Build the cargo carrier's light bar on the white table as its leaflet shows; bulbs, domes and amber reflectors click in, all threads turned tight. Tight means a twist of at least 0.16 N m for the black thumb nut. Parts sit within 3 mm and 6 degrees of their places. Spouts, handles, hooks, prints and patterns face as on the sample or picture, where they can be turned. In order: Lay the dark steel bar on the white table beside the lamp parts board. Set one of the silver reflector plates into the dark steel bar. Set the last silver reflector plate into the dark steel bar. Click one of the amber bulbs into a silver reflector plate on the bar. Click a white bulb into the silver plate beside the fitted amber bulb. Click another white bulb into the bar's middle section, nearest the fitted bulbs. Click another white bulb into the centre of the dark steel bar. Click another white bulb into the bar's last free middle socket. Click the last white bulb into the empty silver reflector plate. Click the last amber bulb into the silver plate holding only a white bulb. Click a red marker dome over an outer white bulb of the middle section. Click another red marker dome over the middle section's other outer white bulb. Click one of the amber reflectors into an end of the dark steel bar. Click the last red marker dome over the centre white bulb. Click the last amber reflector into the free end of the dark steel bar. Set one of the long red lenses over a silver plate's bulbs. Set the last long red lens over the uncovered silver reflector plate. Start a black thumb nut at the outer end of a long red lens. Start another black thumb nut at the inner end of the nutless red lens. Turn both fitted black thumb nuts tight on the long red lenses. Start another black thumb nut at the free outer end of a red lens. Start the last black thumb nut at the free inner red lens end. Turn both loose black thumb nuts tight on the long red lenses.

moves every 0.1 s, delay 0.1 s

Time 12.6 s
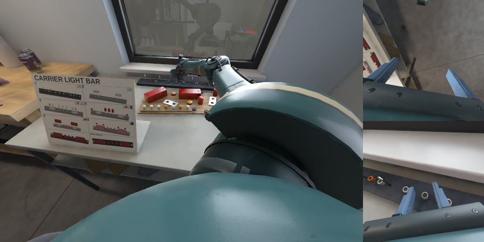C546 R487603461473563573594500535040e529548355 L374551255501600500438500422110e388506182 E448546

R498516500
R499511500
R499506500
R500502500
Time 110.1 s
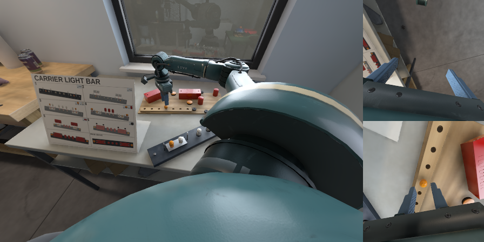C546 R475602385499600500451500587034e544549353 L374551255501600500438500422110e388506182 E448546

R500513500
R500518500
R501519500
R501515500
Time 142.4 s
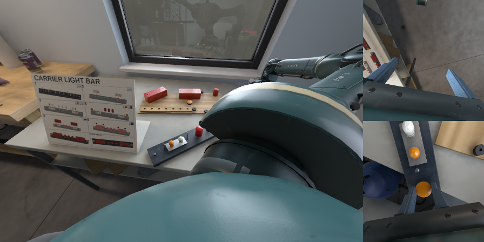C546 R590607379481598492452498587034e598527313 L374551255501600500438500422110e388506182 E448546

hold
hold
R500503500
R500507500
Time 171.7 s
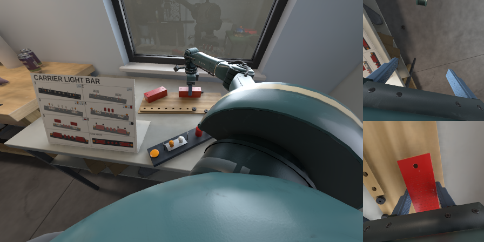C546 R510604416499600500501500600052e550550352 L374550255501600500438500422110e389505182 E448546

R494473469500495500500
R492477460499493500500
R491480453499492500500
R490483450499491501500
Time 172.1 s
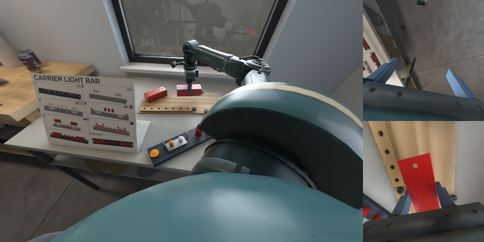C546 R507593401499600501491499600052e562546348 L374550255501600500438500422110e389505182 E448546

R489486447499491500500
R489489446499491500500
R489492445499491500500
R489494445499491500500
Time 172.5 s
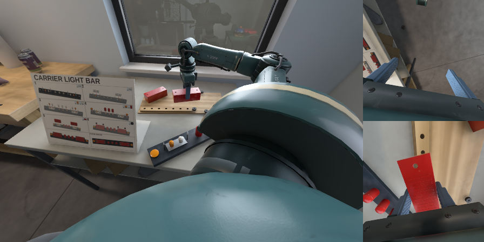C546 R503588379499600501478499598052e570541344 L374550255501600500438500422110e388505182 E448546

R489495445499491500500
R489497444499491500500
R489499444499491500500
R488500445499491500500
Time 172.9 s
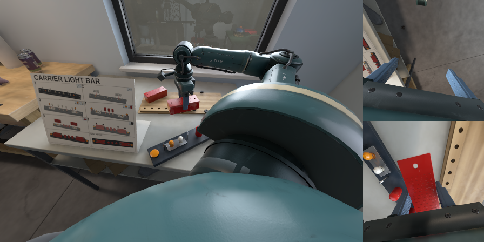C546 R499587356499600501466499594052e573539342 L374550255501600500438500422110e388505182 E448546

R488500445499491501500
R488500445499491501500
R489502447499492500500
R490505452500494500500
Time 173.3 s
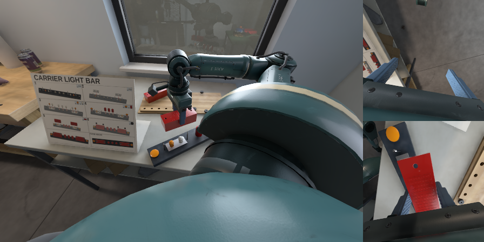C546 R494587333499600500455499589052e568542345 L374550255501600500438500422110e388505182 E448546

R493509467500496500500
R497511483
R498508494
hold
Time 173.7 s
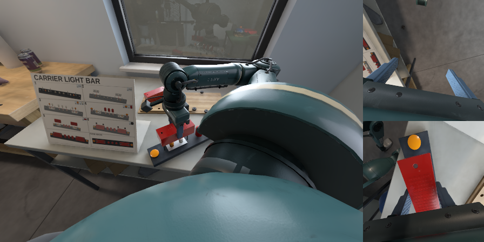C546 R492591324499600501452499587052e564546347 L374550255501600500438500422110e388505182 E448546

R500500500
hold
R500501500
R500508500
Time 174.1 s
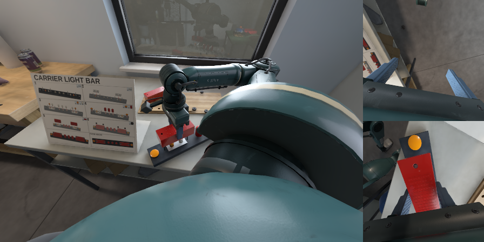C546 R492592324499600501452499587052e564546347 L374550255501600500438500422110e388505182 E448546

R500517500
R500524501
R500527500
R500525500
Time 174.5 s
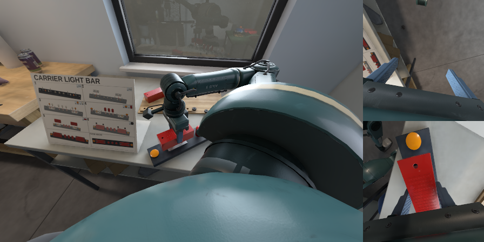C546 R492600324499600500452499587052e564548347 L374550255501600500438500422110e388505182 E448546

R500519500e501499500
R500510500e500498500
hold
hold
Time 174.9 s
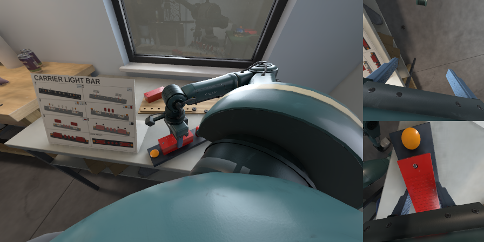C546 R492606324499600500452499588052e564548347 L374551255501600500438500422110e388506182 E448546

R500500500
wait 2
R500503500
R500505500
R500504500
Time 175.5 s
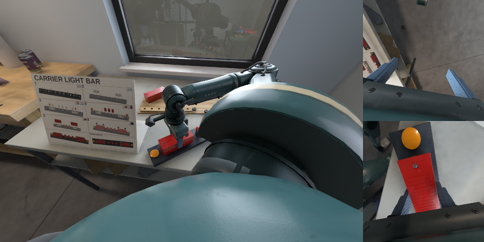C546 R492607324499600500452499588052e564549347 L374551255501600500438500422110e388506182 E448546

hold
R500501500
hold
R500500500
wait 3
R500500500500500500510
hold
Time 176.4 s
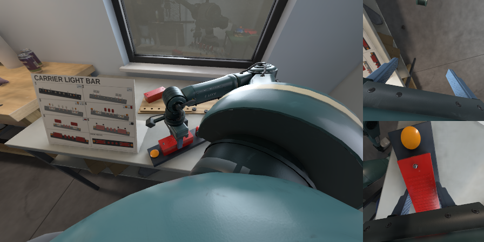C546 R492607324499600500452499588059e564549346 L374551255501600500438500422110e388506182 E448546

hold
hold
hold
R500493500
R500483500
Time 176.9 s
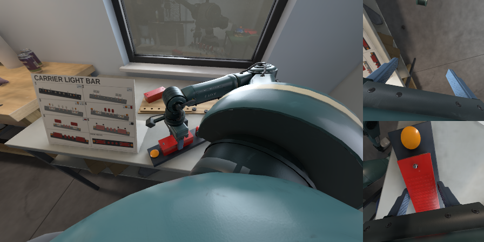C546 R492607324499600500452499588062e564548346 L374551255501600500438500422110e388506182 E448546

R499470503
R499462507500500500506
R499470521
R498487537500499500500
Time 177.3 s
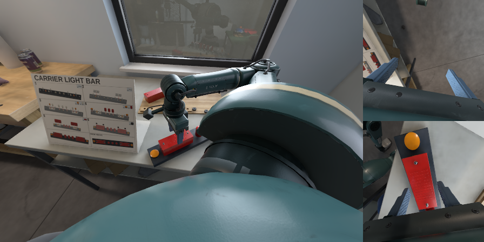C546 R492593328499600501451499587068e565545347 L374551255501600500438500422110e388506182 E448546

R497498549
R497500555500498500500
R497500557
R497500558500499500500
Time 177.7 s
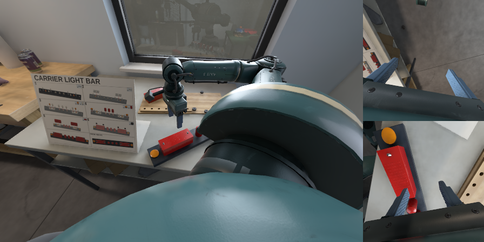C546 R491593346499600500450500586068e566544346 L374551255501600500438500422110e388506182 E448546

R497500558500499500500
R496500558501498500500
R496501557
R496501557501499500500
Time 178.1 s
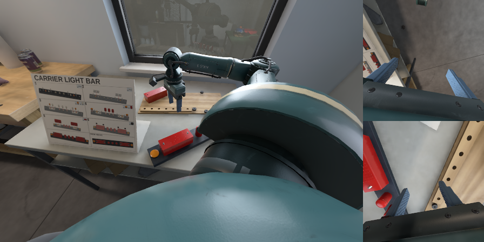C546 R489592370499600499448500585068e560547349 L374551255501600500438500422110e388506182 E448546

R497500558501499500500
R496499558501498500500
R496499558
R496500558
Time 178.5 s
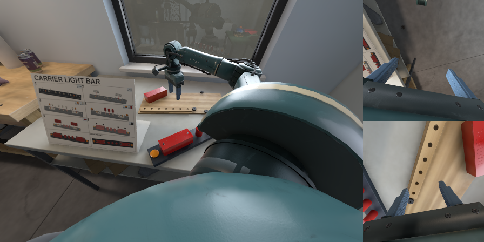C546 R488592394498600499446500584068e547550352 L374551255501600500438500422110e388506182 E448546

R497503552501499499500
R497506542
R498511528
R499514515501499500500
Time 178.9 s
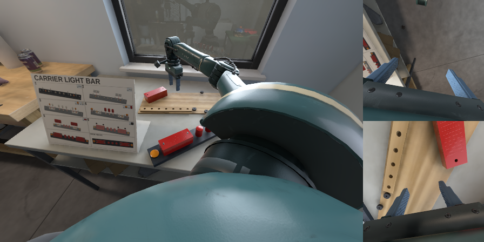C546 R487595415498600498446500584068e531549355 L374551255501600500438500422110e389506182 E448546

R499512506
hold
hold
hold
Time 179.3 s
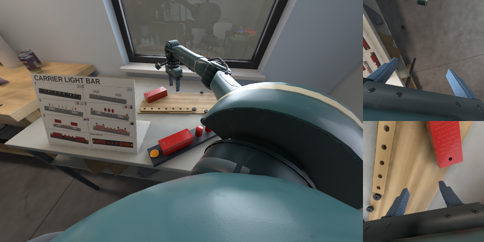C546 R486598416498600499445500583068e529550354 L374551255501600500438500422110e388506182 E448546

hold
B507503507
B518509521
R498500500 B528515533
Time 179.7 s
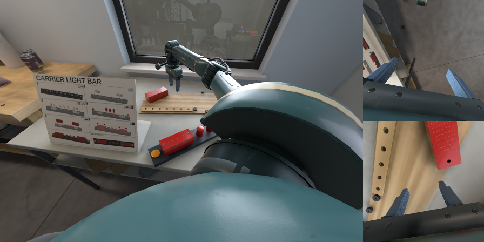C546 R486598416498600499445500584068e528550354 L373550255500600500438500422110e387506182 E448546

B530516535
B521511524
hold
hold
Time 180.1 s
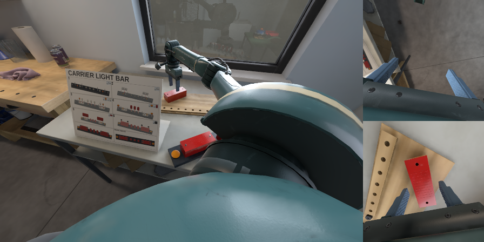C546 R487598416499600499445500583068e529550354 L374551255501600500438500422110e389506182 E448546

hold
hold
hold
hold
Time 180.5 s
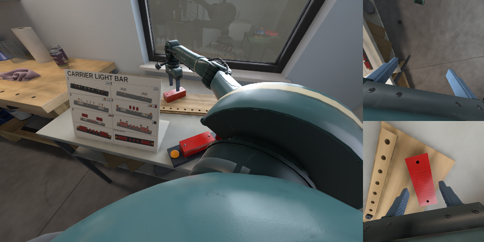C546 R487598416498600499445500583068e529550354 L374551255501600500438500422110e388506182 E448546

hold
R500508500
R501517500
R501524500
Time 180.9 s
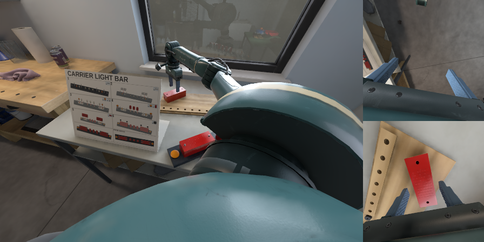C546 R487602416498600499445500584068e529551354 L374551255501600500438500422110e388506182 E448546

R501525500
R500520500501500500500
R500513500
R500506500
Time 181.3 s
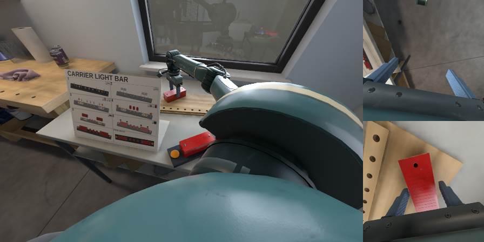C546 R487609416498600500445499584068e530554354 L374551255501600500438500422110e388506182 E448546

hold
hold
R500500499500500500480
hold
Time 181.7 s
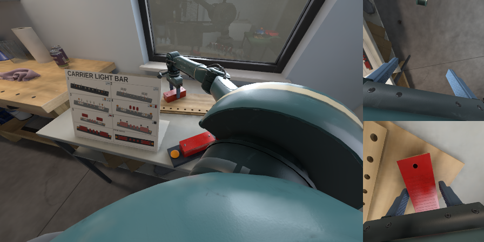C546 R487610416498600500445499584058e530555354 L374551255501600500438500422110e388506182 E448546

hold
hold
hold
hold
R501491500500500500495
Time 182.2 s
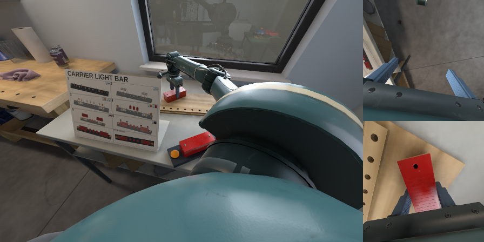C546 R487610416498600500445499584052e530555354 L374551255501600500438500422110e388506182 E448546

R503482499
R510474495
R518473489499501500500
R529474484499502500500
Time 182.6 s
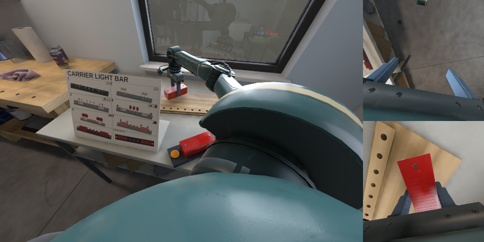C546 R491601414498600500445499584052e537552354 L374551255501600500438500422110e388506182 E448546

R536477480500502500500
R542479476500502500500
R546482474499502500500
R548486473499502500500
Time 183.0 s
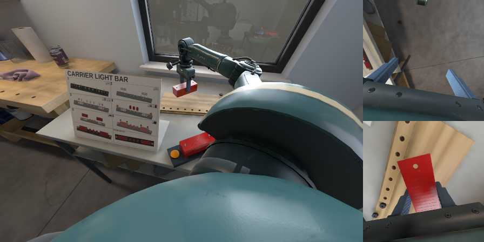C546 R510591403498600501448499585052e559547349 L374551255501600500438500422110e388506182 E448546

R549489473499503500500
R550492472
R551494472499502500500
R551496472499502500500
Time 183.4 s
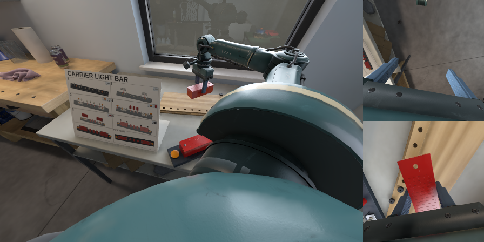C546 R528588393499600500451499587052e580533337 L373551255501600500438500422110e388506182 E448546

R550497472500503500500
R550499472500503500500e529470460
R550499472e525476459
R550500473499502500500e521480460
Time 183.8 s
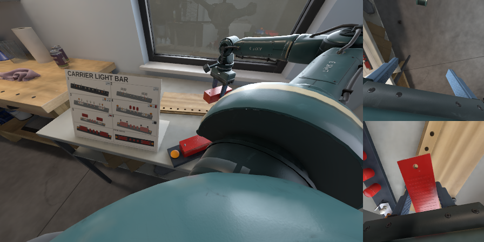C546 R549588382499600501453499589052e592520320 L374551255501600500438500422110e388506182 E448546

R550500472499503500500e518482459
R549499472e516486459
R550499472500502500500e514489459
R550500472500502500500e512492459
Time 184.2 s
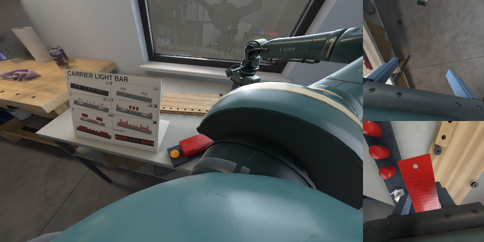C546 R570588370498600501456499590052e599514303 L374551255501600500438500422110e388506182 E448546

R549501472500503500500e509494461
R547502474e507497465
R543504476500502499500e505500471
R530508483
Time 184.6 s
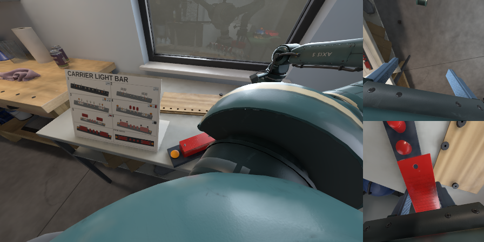C546 R590589359498600501459498591052e602512288 L373551255501600500438500422110e388506182 E448546

R516511491
R506507498
hold
R500500500
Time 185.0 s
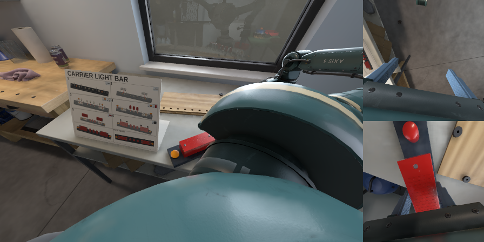C546 R594592357499600501460499592052e603513286 L374551255501600500438500422110e388506182 E448546

hold
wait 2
R500508500
R500517500
R500524500
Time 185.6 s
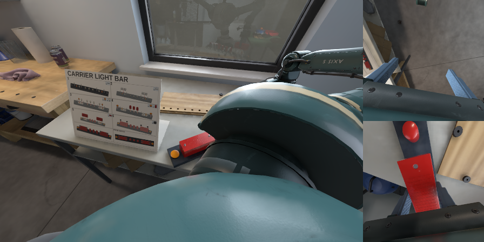C546 R594594357499600501460499592052e603514287 L374551255501600500438500422110e388506182 E448546

R500527500
R500525500
R500519500
R500510500
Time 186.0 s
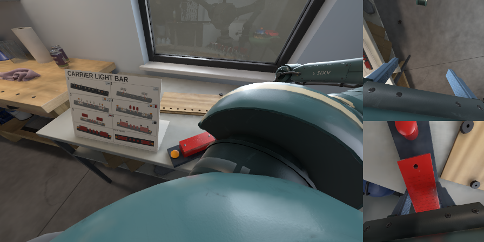C546 R594605357499600501460499592052e604517290 L374551255501600500438500422110e388506182 E448546

hold
hold
hold
R500503500
R500506500
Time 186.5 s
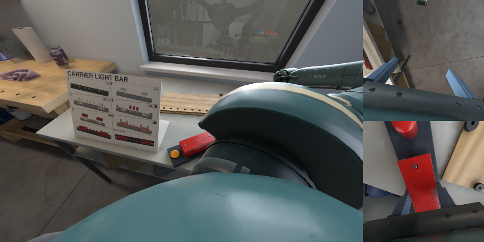C546 R594607357499600501460499592052e604517290 L374551255501600500438500422110e388506182 E448546

hold
hold
hold
hold
R500501500500500500510
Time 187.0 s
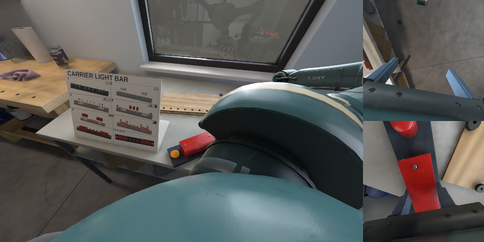C546 R594608357499600501460499592052e604518291 L374551255501600500438500422110e388506182 E448546

hold
hold
hold
R500495500 L504500499
R500487500e500497495 L512500498
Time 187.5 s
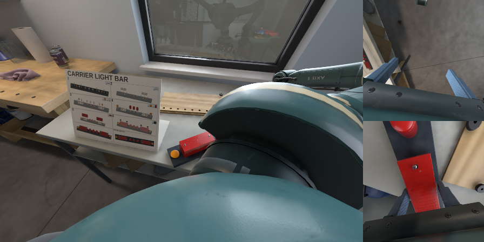C546 R594607357499600501460499592062e604518290 L374551255501600500438500422110e388506182 E448546

R500474500500499500500e500495492 L525502496
R499461502e499491489 L538504494
R496461509500497500474 L547508493
R492473519499496500500 L550511493500500500500
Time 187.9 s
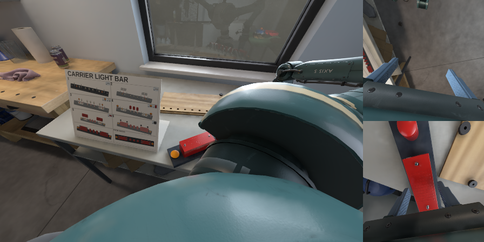C546 R594595358499600501459499591062e603515287 L386552253500600500438500422110e389505178 E448546

R486487532499495500500 L549515494
R481496542500494500500 L546520494e502497499
R478499548500492500500 L541523494
R477500550500492500500 L535526495
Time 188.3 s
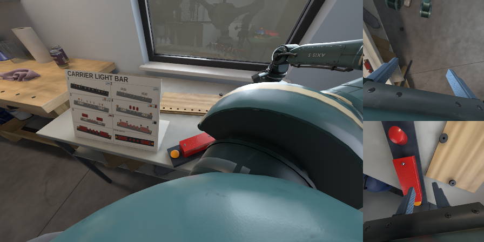C546 R586590374499600500450499587036e600517303 L408560250500600500438500422110e390504177 E448546

R477500550501493500500 L528528497
R477501550501493500500 L522531497
R477500550501492500500 L514529498
R477500550500492500500 L507522499
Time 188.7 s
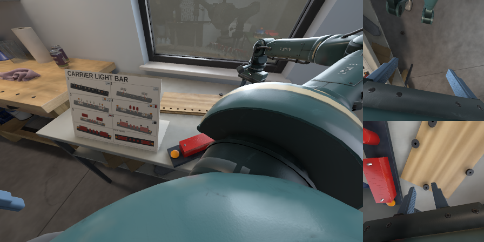C546 R576590395498600500441499581036e592524322 L417572249500600499438500422110e388506180 E448546

R478500549500493499500 L503514500
R478500547501493499500
R481506541501494500500
R485515534501494500500
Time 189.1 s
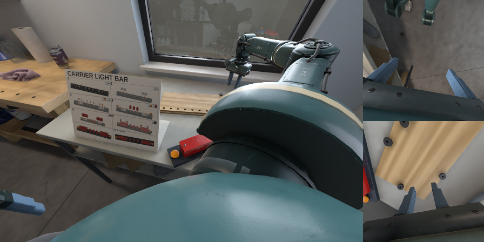C546 R568590412498600500434499575036e577536340 L418576249501600499438500422110e388508181 E448546

R489526526501495499500
R492534519501495499500
R496533512501496499500
R499525506
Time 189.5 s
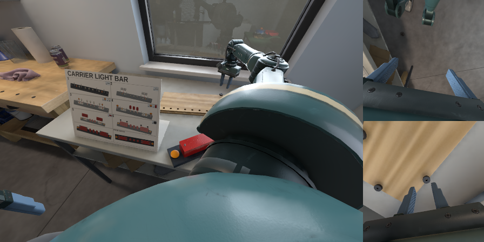C546 R563602422498600499428499570036e564545347 L418576249501600500438500422110e388508181 E448546

R501514502500499500500
R500506500
R500501500
hold
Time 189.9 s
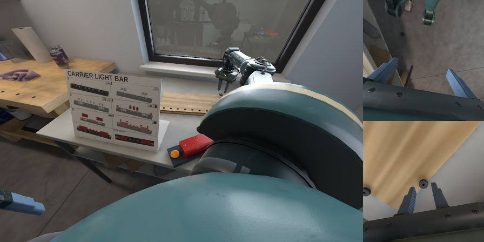C546 R563608423498600499427499569036e562547348 L418576249501600500438500422110e388508181 E448546

hold
hold
R500505500
R500510500501500500500
R500514500
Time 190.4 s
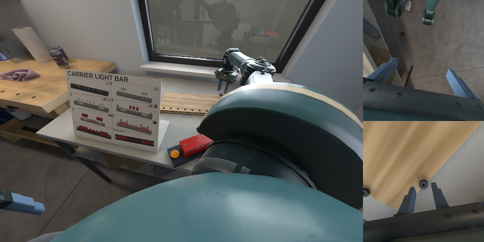C546 R563610423498600500428498569036e562548348 L418576249501600500438500422110e388508181 E448546

R501514500
R500512500
R500508500
R500503500
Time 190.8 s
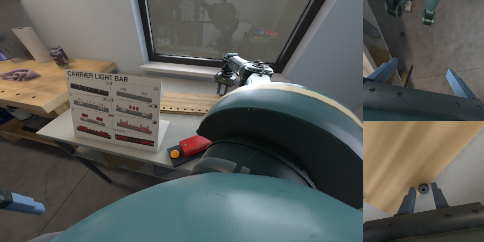C546 R563614423498600500428498569036e561549348 L418576249501600499438500422110e388508181 E448546

hold
R500500501500500499482
hold
hold
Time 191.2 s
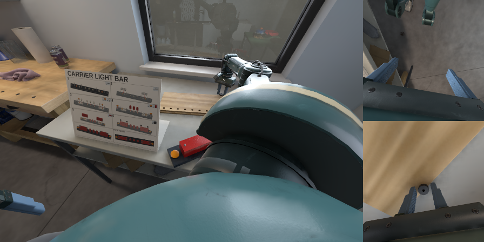C546 R564615423499600500428499569024e560550348 L418576249501600499438500422110e388508181 E448546

hold
hold
hold
R500491499500500501494
R502482497
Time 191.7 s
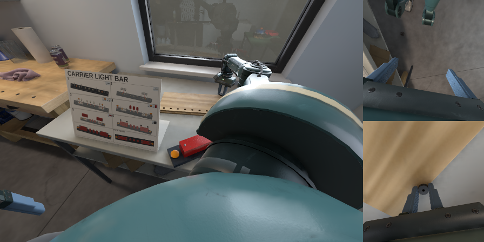C546 R563612423498600500428498569023e561549348 L418576249501600499438500422110e388508181 E448546

R507473491500499500500
R512469484500498500500
R518470475500497500500
R523473468500497500500
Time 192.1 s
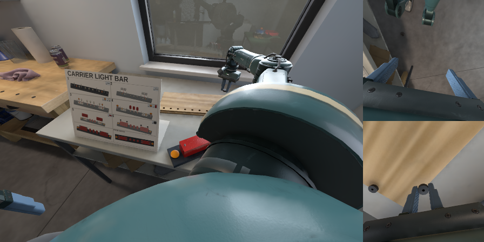C546 R569600415499600501425498566023e574539341 L418576249501600499438500422110e388508181 E448546

R527476462499496500500e537459466
R530479458499496501500e534463462
R531484455499496501500e530467460
R532487454499496501500e526470458
